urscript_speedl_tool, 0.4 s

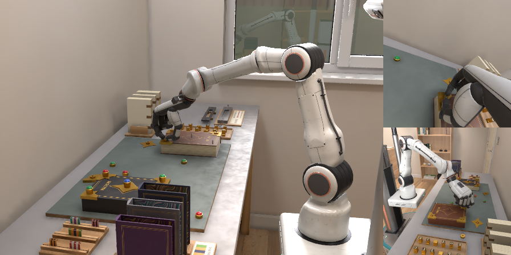R -98 560 1627, -4 100 3, -78 -5 63, 3, tips 25 48 155, 26 80 158, 9 64 88, -14 61 80, -31 60 72. Base. Camera 1423, 0 30 95, 100 -1 0

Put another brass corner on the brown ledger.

speedl(in_tool([0.000, 0.000, 0.000, 0.00, 0.00, 0.00]), a=5)
rq_move(248)
set_thumb([-0.002, -0.041, 0.017])
set_index([-0.005, 0.039, 0.019])
set_middle([0.000, 0.000, 0.000])
set_ring([0.000, 0.000, 0.000])
set_little([0.000, 0.000, 0.000])
set_base([0.000, 0.000, 0.000])
